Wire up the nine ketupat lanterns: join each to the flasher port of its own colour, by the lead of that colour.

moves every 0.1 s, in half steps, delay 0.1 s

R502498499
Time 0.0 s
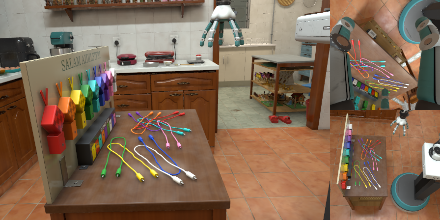C517 R561511530500600500487500401158t500410647i585472647m553573647r447573647l415472647e610382471

R501500491501506502500t500504500i496501500m498497500r502497500l504501500
R499500479501514504500t500507500i493502500m496494500r504494500l507502500
R494504460502526506500t500510500i491503500m494492500r506492500l509503500
R491506438503542509500t500510500i490503500m494492500r506492500l510503500
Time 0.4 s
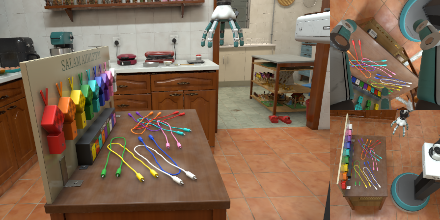C517 R560512527498600501480500402153t500416647i580474647m550568647r450568647l420474647e611382470

R489512413502556512500t500509500i490503500m494492500r506492500l510503500
R486518393500568517500t500506500i490504500m494491500r506491500l510504500
R486522393498568518500t500505500i490504500m494491500r506491500l510504500
R487522407495558515500t500505500i490504500m494491500r506491500l510504500
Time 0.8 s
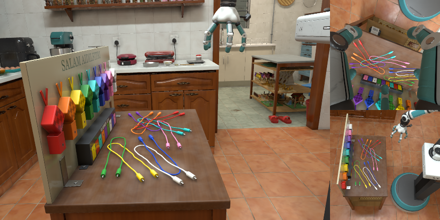C517 R557515508489599505440497420128t500426647i568478647m542558647r458558647l432478647e615379460

R489520432493544511500t500507500i490503500m493491500r507491500l510503500
R494514458494528508500t500507500i489503500m493491500r507491500l511503500
R498506477498514505500t500508500i489503500m493491500r507491500l511503500
Rt500508500i489503500m493491500r507491500l511503500
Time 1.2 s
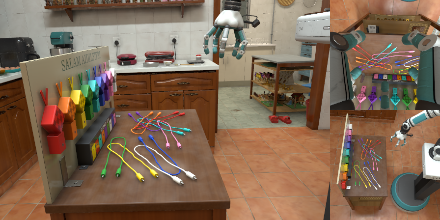C517 R554519495484598506420490440106t500434647i556482647m534547647r466547647l444482647e616377455

R502500499t500509500i489504500m493491500r507491500l511504500
Rt500509500i489504500m493491500r507491500l511504500
Rt500509500i489504500m493490500r507490500l511504500
Rt500510500i489504500m493490500r507490500l511504500
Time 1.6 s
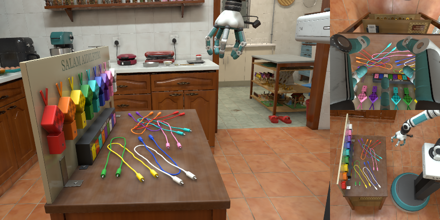C517 R554519494483598506420490441081t500445647i543486647m527537647r473537647l457486647e616377455

Rt500510500i488504500m493490500r507490500l512504500 B504494504
Rt500511500i488504500m493490500r507490500l512504500 B511482510
Rt500511499i488504499m493490499r507490499l512504499 B519469517
Rt500511499i494502499m496495499r504495499l506502499 B526459522
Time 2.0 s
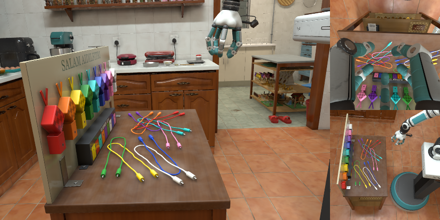C517 R552519496483598506421490439054t500458647i530491647m518526647r482526647l470491647e615377458

R496502508t500511500i495501500m497496500r503496500l505501500 B530453526
Rt500511500 B531453527
Rt500502499i495501498m497496498r503496498l505501498 B528457524
Rt500511495i483506491m489485491r511485491l517506491 B522466519
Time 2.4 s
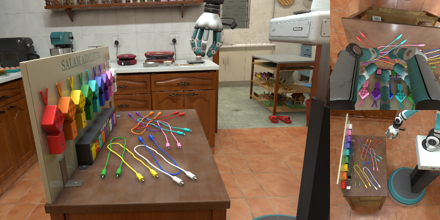C517 R536519511483598504426490434037t500471647i524492647m515521647r485521647l476492647e604377476

Rt500502500i500501500m500499500r500499500l500501500 B514477514
Ri504499502m502503502r498503502l496499502 B506490507
Rt500499502
Rt500504498i494502497m497495497r503495497l506502497
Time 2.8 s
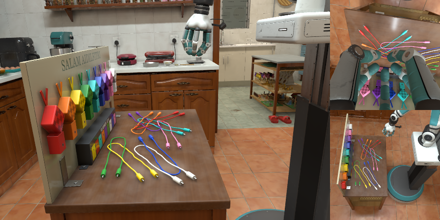C517 R530519517483598503428490431030t500474646i521494646m513517646r487517646l479494646e597377485

Rt500500501i502499501m501502501r499502501l498499501
Rt500501500i498500499m499499499r501499499l502500499
Rt500499501i505498502m503504502r497504502l495498502
hold
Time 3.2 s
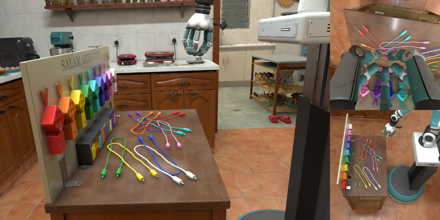C517 R530519516483598503428490431028t500475646i520493645m512517645r488517645l480493645e597377485

hold
Rt500500501
hold
E499501
E493512
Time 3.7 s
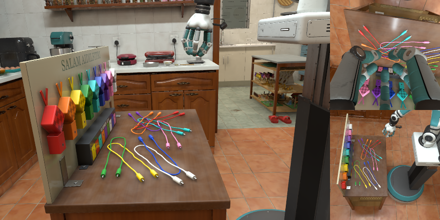C517 R530519516483598503428490431032t500475647i523492646m514519646r486519646l477492646e597377485

E483527
E477536
E482528
hold
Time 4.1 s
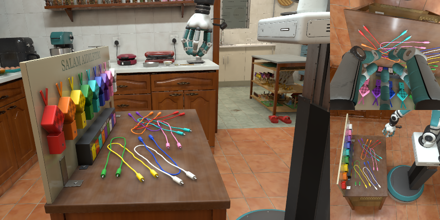C517 R530519516483598503428490431032t500475647i523492646m514519646r486519646l477492646e597377485

hold
hold
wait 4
R501506502e500508500
R501518502e500520500
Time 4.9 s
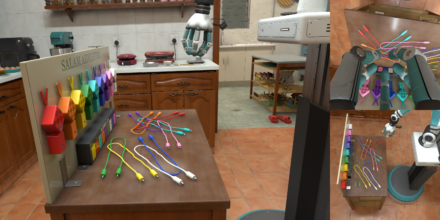C517 R530519516483598503428490431032t500475647i523492646m514519646r486519646l477492646e597377485

R502532499e500532500
R502542499e496540501
R502552499e489544505
R501548502e493542504
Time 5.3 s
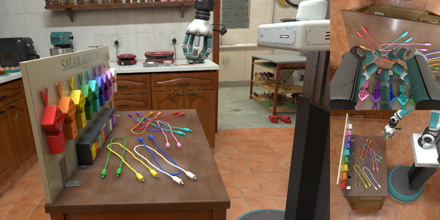C517 R530526516483598503428490431032t500475647i523492646m514519646r486519646l477492646e596383486

R501540502e500540500
R502538501e502540499
R502538499e500540500
R500536500e502540499
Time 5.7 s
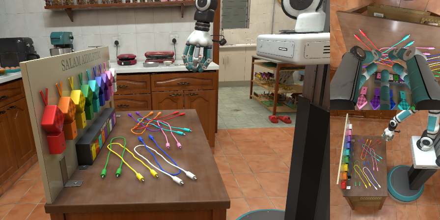C517 R530536516483598503428490431032t500475647i523492646m514519646r486519646l477492646e595393486

R501538502e502540499
R502538501e502542499
R502538501e502540499
R502540499e500540500
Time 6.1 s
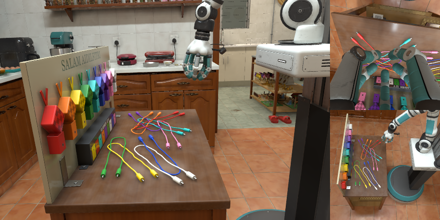C517 R530545516483598503428490431032t500475647i523492646m514519646r486519646l477492646e595401486

R500540500e500540500
R501534502e505540496
R501524502e513536494
Re509520495
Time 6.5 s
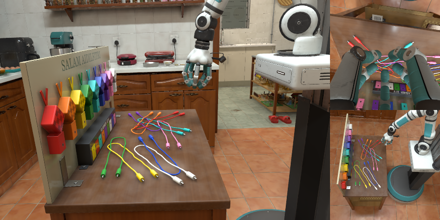C517 R530553516483598503428490431032t500475647i523492646m514519646r486519646l477492646e596410486

hold
R502500499
hold
hold
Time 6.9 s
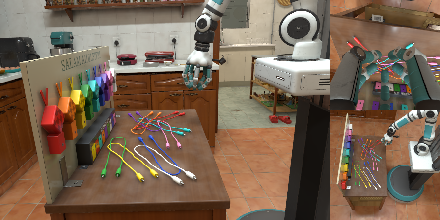C517 R530554516483598503428490431032t500475647i523492646m514519646r486519646l477492646e597413485

R497502489498498499500
R489504472497494497500
R478508448496488493500
R466512423495480491500
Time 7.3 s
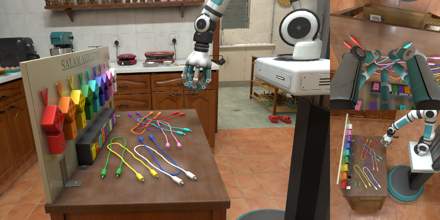C517 R529555513484599502429490430032t500475647i523492646m514519646r486519646l477492646e596413485

R456516398495474489500
R451518381493470490500
R447518374493470492500
R446518372495470491500
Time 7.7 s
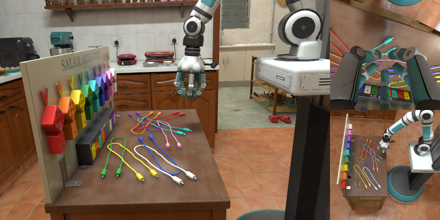C517 R520558492492600496442492419032t500475647i523492646m514519646r486519646l477492646e586415482

R448520371496472493500
R448520371496474493500
R448518371496476495500
R448518371497478497500
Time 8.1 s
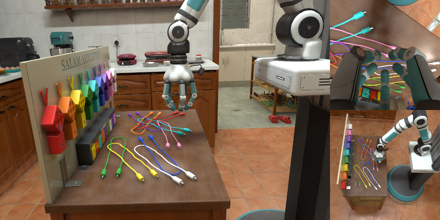C517 R509563464500600494460494409032t500475647i523492646m514519646r486519646l477492646e573421473

R448518371498480499500
R446518372498482501500
R447520374497484503500
R449520375495486504500
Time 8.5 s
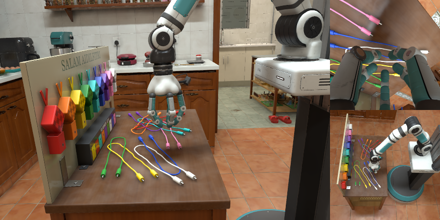C517 R497567436503600494474495403032t500475647i523492646m514519646r486519646l477492646e562430460

R452524383495488504500
R458530398496490501500
R471538433498494501500
R486542469499498498500
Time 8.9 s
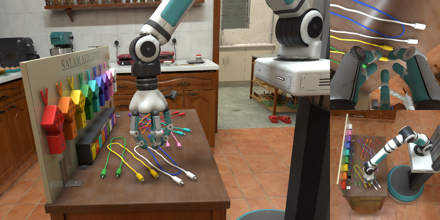C517 R487573410503600492484493402032t500475647i523492646m514519646r486519646l477492646e553441448

R496532493
R500518500
R501506502500500500500
hold
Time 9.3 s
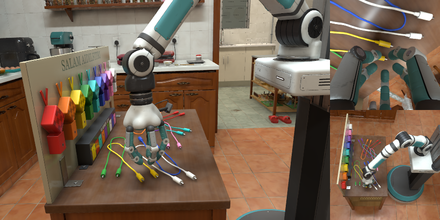C517 R485580406504600492485493401032t500475647i523492646m514519646r486519646l477492646e549448444

hold
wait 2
R503496503
R504496505
hold
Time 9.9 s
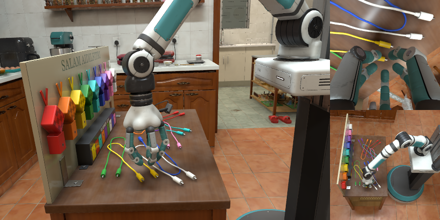C517 R485581406504600493485493401032t500475647i523492646m514519646r486519646l477492646e549448444

hold
hold
R506506506496504499500
R514516512493508498500
R518526518493510496500
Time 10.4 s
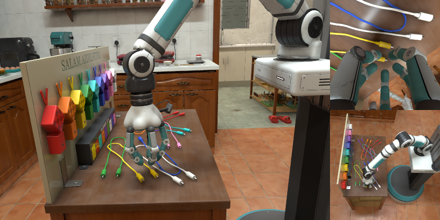C517 R486581406504600491483492402032t500475647i523492646m514519646r486519646l477492646e549448445

R518532518493510496500
R512532513493506498500
R509526508
R506522505
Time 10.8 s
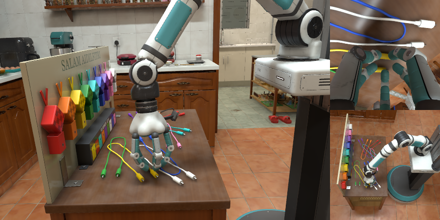C517 R489588409506599486477488403032t500475647i523492646m514519646r486519646l477492646e547450446

R502516501502502501500
R502510501507502504500
R502506501512500505500
R502504501512500505500
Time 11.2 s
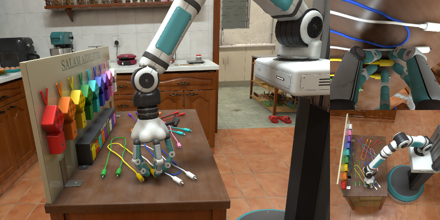C517 R489592410505599488476489403032t500475647i523492646m514520646r486519646l477492646e546452445

R502506501512500505500
hold
R502500501
hold
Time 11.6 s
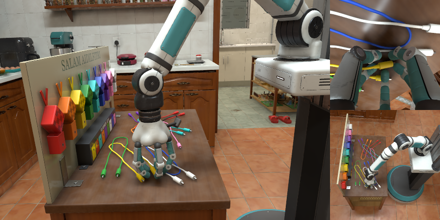C517 R489593410502600495476496403032t500476647i523493646m515520646r486519646l477492646e547452443

hold
Rm499500500
Rt500502500i498501500r501499500l502501500
R501500502t500505500i496501500m500501500r503497500l504501500
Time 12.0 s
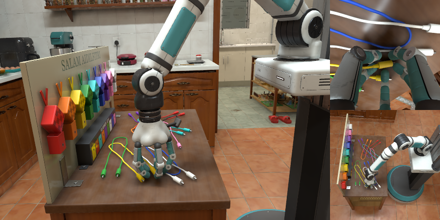C517 R489593410502600496476496403032t500476647i523493646m514520646r486519646l477492646e547452443

Rm501500500
R502500499t500505500i496501500r503496500l504501500
R503498497t500505500i496502500r502496500l504502500
R505494496t500505500i496502500r502496500l505502500
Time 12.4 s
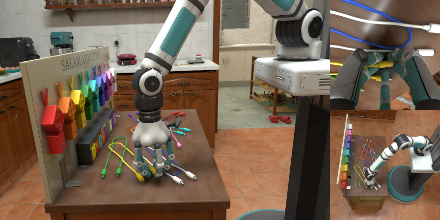C517 R489593410502600496476496403026t500481647i519494646m515520646r489516646l480493647e547452442

R504490499t500499500i495502500r503496500l499500500
R501484502i495501500r503496500l499499499
R500482506i499500500r503496500
R499482509r503496500
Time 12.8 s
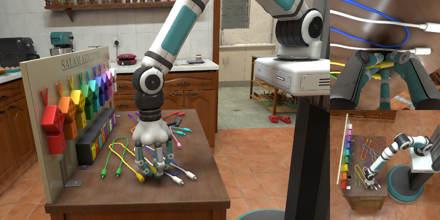C517 R489591409502600495476496403022t500482647i515495647m515520647r491512647l481494647e548451443

R499482511t500501500i498501499r501499499l501500500
R497482511t500505498i493503497m496496498r503496497l506501498
R498484513t500508496i488504494m494492495r506492493l510503495
R496482514t500508496i488504494m493491495r507491494l510503495
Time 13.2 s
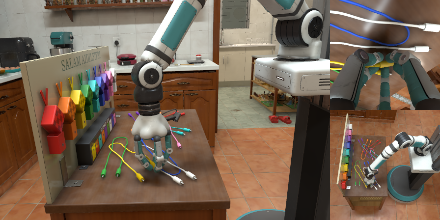C517 R489588411502600495477496403021t500482647i514495647m515520646r493510647l481494646e549449444

R496478514t500506497m495493496r507491493
R497474511
R500476508t500504498i491505494r506491494
R501484504r505492495
